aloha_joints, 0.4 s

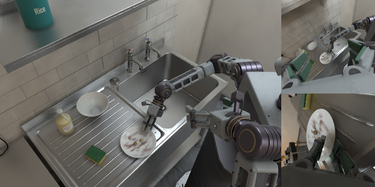R joints -7 58 -16 118 -101 44 50, 490 -218 307, 39 63 -67, -35 -57 -74, 26. L joints 76 47 -19 134 -68 84 18, 321 65 859, 24 -80 -55, -96 -28 -1, 112. Torso joints 452. Camera 523 494 1414, 0 -66 -75, -100 -1 1
[1.333, 0.817, -0.340, 2.338, -1.192, 1.470, 0.307, 1.00, -0.126, 1.019, -0.287, 2.052, -1.756, 0.773, 0.875, 0.23, 0.452]

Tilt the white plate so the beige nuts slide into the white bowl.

[1.333, 0.817, -0.339, 2.339, -1.192, 1.470, 0.307, 1.00, -0.113, 1.006, -0.301, 2.051, -1.779, 0.773, 0.892, 0.01, 0.452]
